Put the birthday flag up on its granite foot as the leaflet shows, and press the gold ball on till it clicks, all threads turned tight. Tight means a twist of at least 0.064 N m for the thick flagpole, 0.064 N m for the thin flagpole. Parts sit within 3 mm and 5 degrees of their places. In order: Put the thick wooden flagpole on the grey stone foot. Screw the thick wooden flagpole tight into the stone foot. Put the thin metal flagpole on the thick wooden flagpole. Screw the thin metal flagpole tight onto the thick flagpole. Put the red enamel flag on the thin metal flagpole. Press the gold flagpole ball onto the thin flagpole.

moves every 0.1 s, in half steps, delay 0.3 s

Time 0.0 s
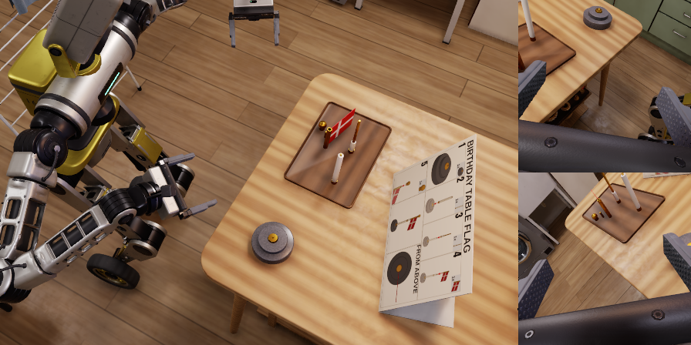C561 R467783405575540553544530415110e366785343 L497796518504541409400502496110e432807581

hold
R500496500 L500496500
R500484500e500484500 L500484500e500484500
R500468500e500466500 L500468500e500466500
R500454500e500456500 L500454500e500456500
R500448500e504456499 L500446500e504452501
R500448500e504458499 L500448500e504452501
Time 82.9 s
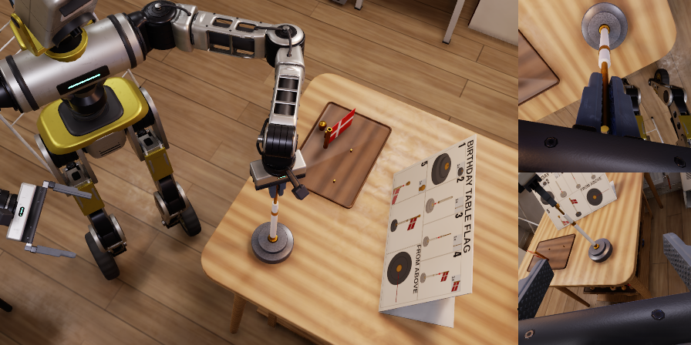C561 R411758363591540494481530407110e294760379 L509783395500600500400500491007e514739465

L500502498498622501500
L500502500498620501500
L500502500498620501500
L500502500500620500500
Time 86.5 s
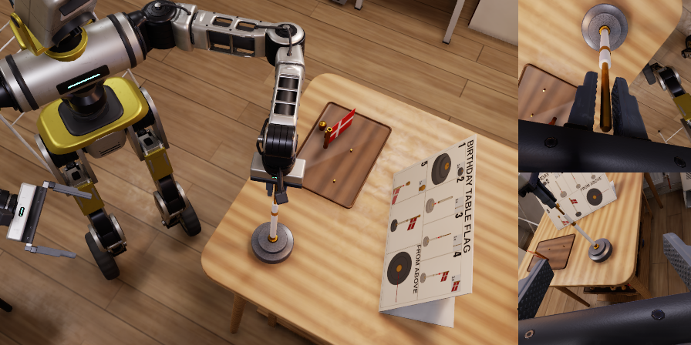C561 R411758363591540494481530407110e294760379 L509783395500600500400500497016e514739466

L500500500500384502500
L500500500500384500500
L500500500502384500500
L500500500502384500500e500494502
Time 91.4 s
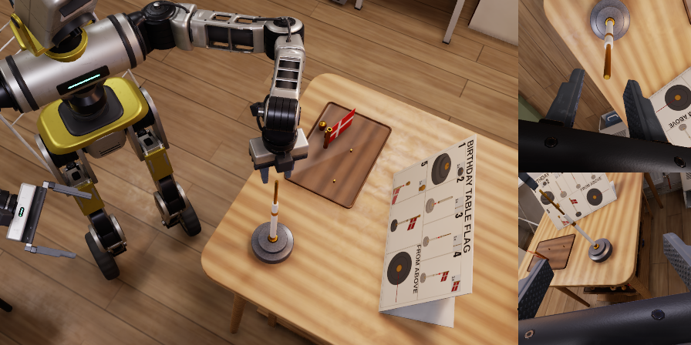C561 R411758363592540494481530407110e294760379 L508763395497600491591507540040e515733470

L483540512478416532500
L487540511477418535500
L493540513478420540500
L497538512477420542500
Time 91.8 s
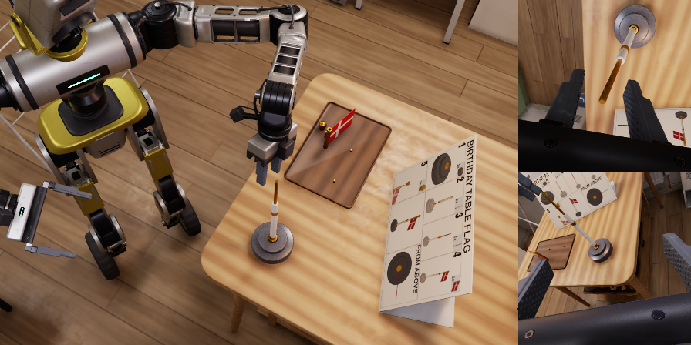C561 R411758363591540494481530407110e294760379 L503771398492595470549530582040e517740485

L503538511478422546500
L507538512479426550500
L512538511478430554500
L516536510480432557500
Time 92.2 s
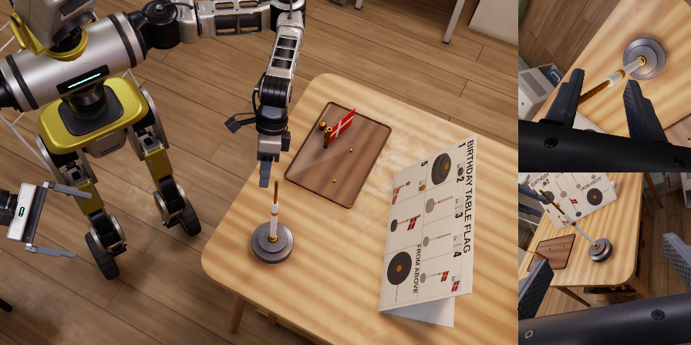C561 R411758363591540494481530407110e294760379 L502779401490585449485549586040e515744501

L520536511479434561500
L522536512478438563500
L523538508480442565500
L523540500480446565500
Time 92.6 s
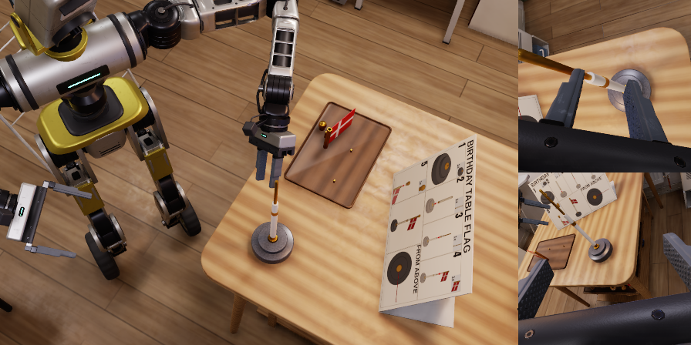C561 R411758363591540494481530407110e294760379 L505787403489572431428542555040e511745514

L516540487484462548500
L506534477492480525500
L499520479496492509500
hold
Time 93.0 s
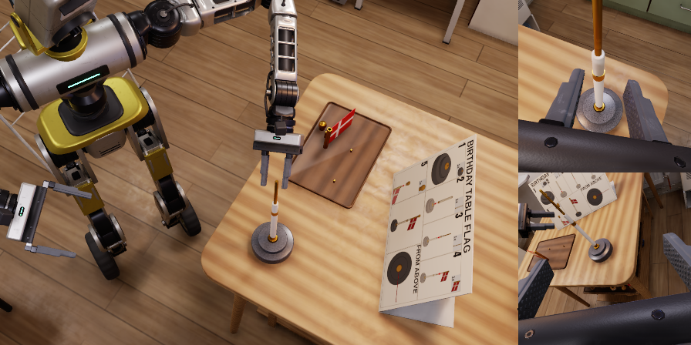C561 R411758363591540494481530407110e294760379 L509796404491556417401506515040e510745518

hold
hold
hold
hold
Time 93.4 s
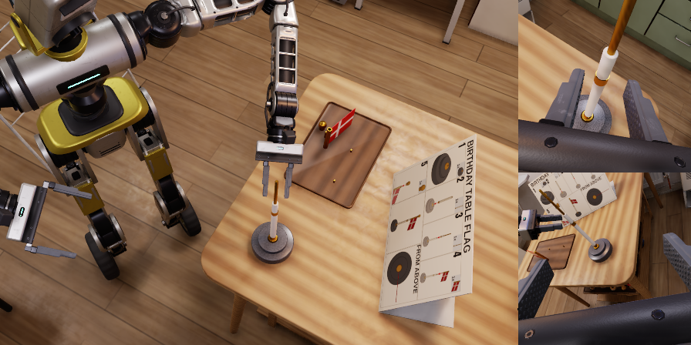C561 R411758363591540494481530407110e294760379 L509799401492552415400499509040e511747516

L500504485
L499510471
L499512465e513512464
L498512467e511510464
L498510468e510508467
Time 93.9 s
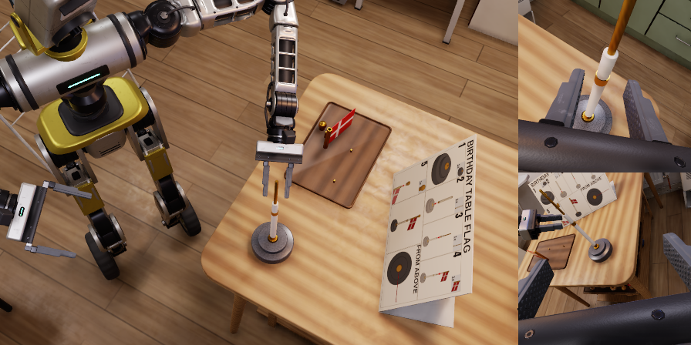C561 R411758363591540494481530407110e294760379 L509800399492552415400500509040e512748513

L496510474
L498504485
hold
hold
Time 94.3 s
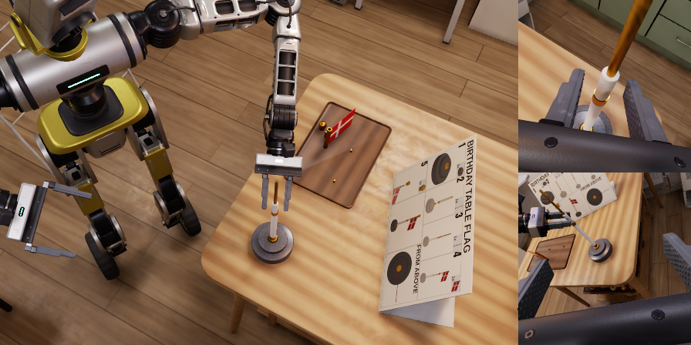C561 R411758363591540494481530407110e294760379 L509802392492553415400500509040e514750506

L500502500500500500460
hold
L500500500
hold
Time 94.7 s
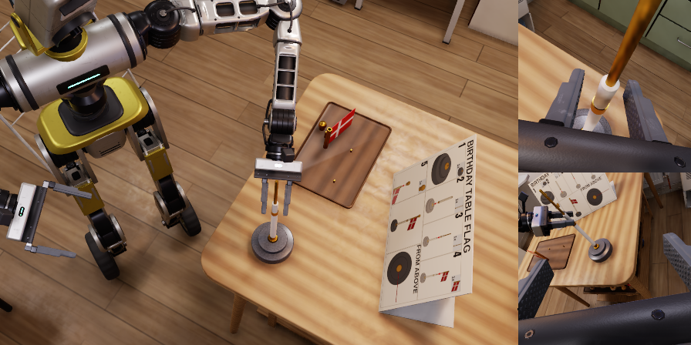C561 R411758363591540494481530407110e294760379 L509803391492553415400500509040e514750505

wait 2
L500500500502510500500
L500502502502518500500
L498502501500522500500
L498500500500528500500
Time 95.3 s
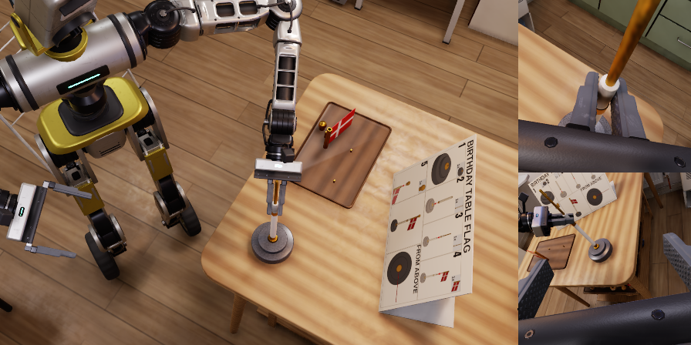C561 R411758363591540494481530407110e294760379 L509803391491553415400500510014e514750505

L496500499500532500500
L496500501500534500500
L494500500500534500500
L494500499500532500500
